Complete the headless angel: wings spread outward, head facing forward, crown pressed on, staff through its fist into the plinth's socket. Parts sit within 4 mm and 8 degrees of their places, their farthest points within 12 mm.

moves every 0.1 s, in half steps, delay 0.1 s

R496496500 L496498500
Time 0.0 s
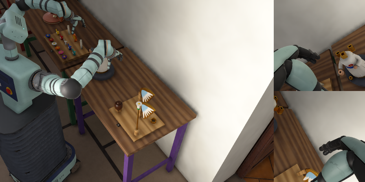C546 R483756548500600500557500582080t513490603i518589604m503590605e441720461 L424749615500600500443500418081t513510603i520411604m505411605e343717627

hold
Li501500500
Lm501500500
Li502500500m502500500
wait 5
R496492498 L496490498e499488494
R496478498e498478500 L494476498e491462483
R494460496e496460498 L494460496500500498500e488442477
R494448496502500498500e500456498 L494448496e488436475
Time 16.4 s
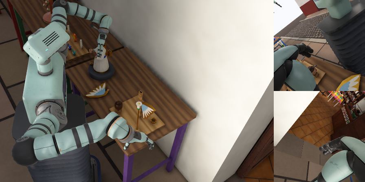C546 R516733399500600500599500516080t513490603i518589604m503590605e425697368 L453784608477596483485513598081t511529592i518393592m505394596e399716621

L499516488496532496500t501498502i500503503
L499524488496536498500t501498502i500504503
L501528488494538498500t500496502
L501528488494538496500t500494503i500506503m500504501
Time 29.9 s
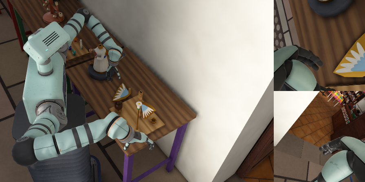C546 R516733399500600500599500516080t513490603i518589604m503590605e425697368 L483817579543582462580446474048t513493604i518432605m503432605e432727619

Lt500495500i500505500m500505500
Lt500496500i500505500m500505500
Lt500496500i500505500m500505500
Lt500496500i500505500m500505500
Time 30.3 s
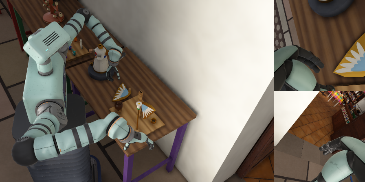C546 R516733399500600500599500516080t513490603i518589604m503590605e425697368 L483817579543582462580446474037t513487604i518438605m503438605e432727619

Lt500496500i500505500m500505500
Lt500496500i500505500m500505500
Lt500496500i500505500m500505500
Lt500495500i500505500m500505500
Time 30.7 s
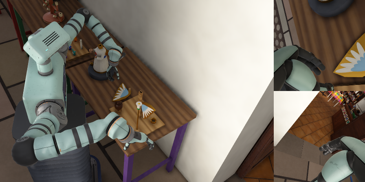C546 R516733399500600500599500516080t513490603i518589604m503590605e425697368 L483817579543582462580446474026t513483604i518444605m503444605e432727619

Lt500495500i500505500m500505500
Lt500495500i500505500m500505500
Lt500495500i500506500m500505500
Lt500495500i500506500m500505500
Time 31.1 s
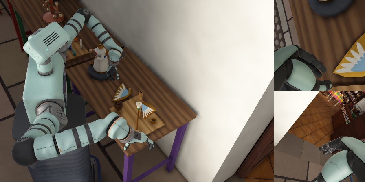C546 R516733399500600500599500516080t513490603i518589604m503590605e425697368 L483817579543582462580446474015t513478605i518450606m503450605e432727619

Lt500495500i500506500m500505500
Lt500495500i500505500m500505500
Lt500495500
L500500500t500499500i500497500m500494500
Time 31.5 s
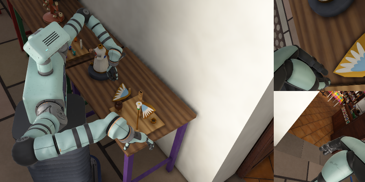C546 R516733399500600500599500516080t513490603i518589604m503590605e425697368 L483817579543582462580446474003t513472605i518456606m503456605e432727619

L504506502504498504500t500506500i500487500m500487500
L510514505507498511500t500513500i500480501m500484500
L514520505507498513500t500517500i500478500m500482500
L514522505509496513500t500519500i500480499m500481500
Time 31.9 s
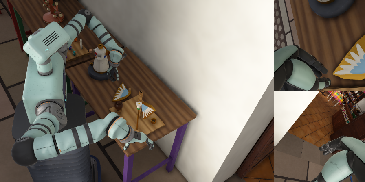C546 R516733399500600500599500516080t513490603i518589604m503590605e425697368 L484819579540585465583450474015t513475605i518448606m503446605e435728618

L514522505509496513500t500519500i500482499m500481500
L514520505509496515500t500519500i500482499m500481500
L513522507509496515500t500518498i500485499m500482499
L513522507509498513500t500518496i500483496m500482497
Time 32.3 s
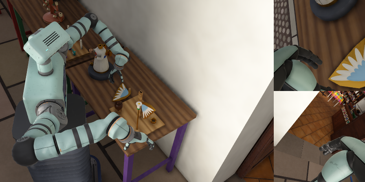C546 R516733399500600500599500516080t513490603i518589604m503590605e425696368 L488824581531591471588461473062t513498605i518423606m503423606e444732614

L516522505509498513500t500517493i500482492m500482493
L516522505511496513500t499517491i500482490m500483491
L513522507511496513500
L513522507509496513500t498507495
